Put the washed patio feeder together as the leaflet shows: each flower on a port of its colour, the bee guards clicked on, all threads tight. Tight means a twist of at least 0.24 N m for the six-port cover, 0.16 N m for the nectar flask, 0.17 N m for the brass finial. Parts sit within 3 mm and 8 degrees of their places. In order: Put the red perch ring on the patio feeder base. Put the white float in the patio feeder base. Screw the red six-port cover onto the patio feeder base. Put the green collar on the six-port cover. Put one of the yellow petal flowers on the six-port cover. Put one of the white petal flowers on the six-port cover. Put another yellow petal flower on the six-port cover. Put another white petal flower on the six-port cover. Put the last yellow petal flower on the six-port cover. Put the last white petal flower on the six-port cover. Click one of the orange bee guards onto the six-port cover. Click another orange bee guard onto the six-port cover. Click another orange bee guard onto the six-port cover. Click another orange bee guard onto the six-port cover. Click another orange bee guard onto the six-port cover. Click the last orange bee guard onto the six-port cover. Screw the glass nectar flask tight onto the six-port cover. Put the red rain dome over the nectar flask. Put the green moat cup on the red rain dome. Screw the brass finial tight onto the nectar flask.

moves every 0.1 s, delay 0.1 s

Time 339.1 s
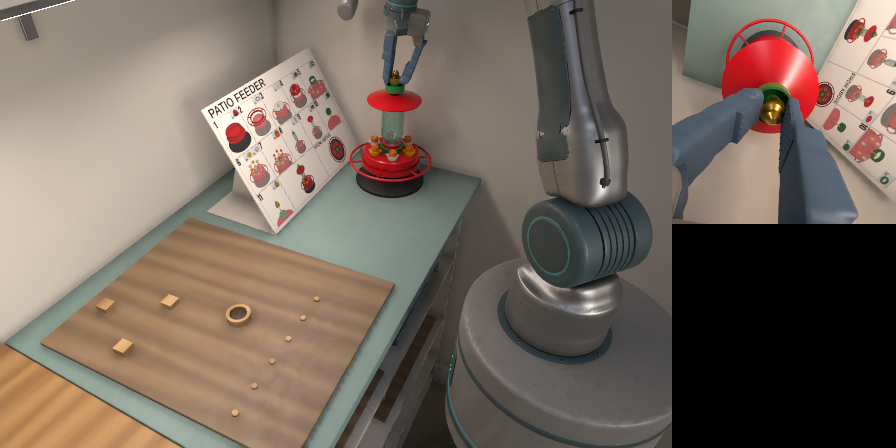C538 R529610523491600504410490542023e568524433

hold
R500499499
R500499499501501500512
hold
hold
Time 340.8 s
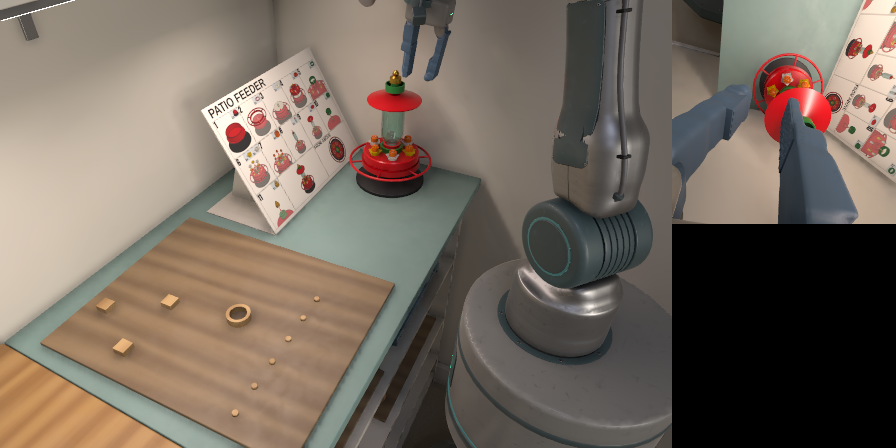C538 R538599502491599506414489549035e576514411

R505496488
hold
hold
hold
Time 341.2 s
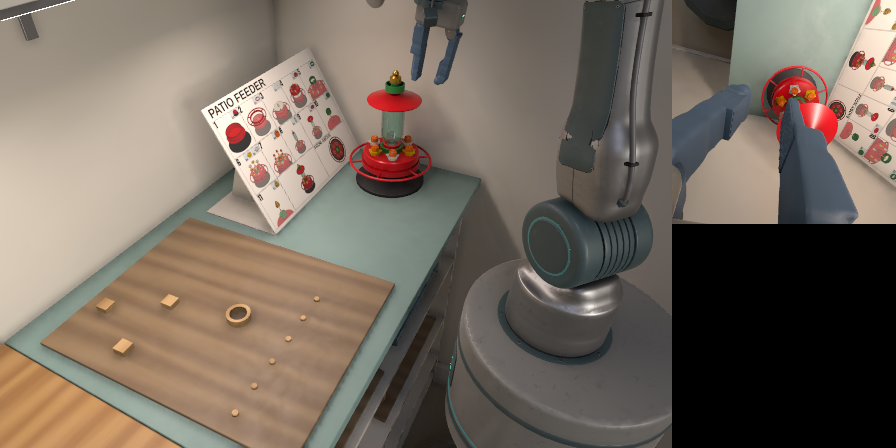C538 R541597495491599505414490549035e578512405

hold
hold
hold
hold
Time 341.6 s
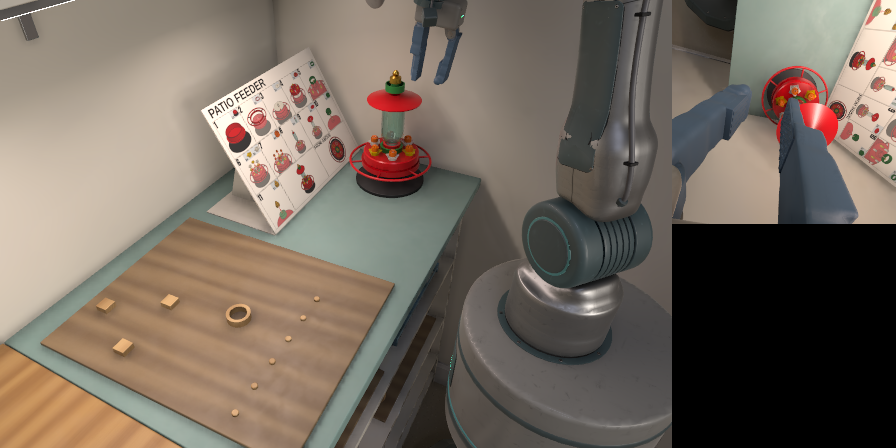C538 R541597496491599505414490549035e578512405

hold
hold
hold
hold
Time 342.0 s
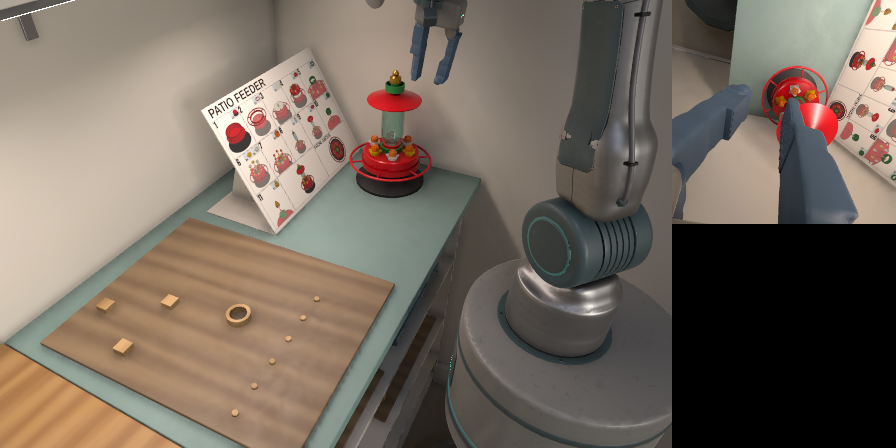C538 R541597496491600505414490549035e578512405

done
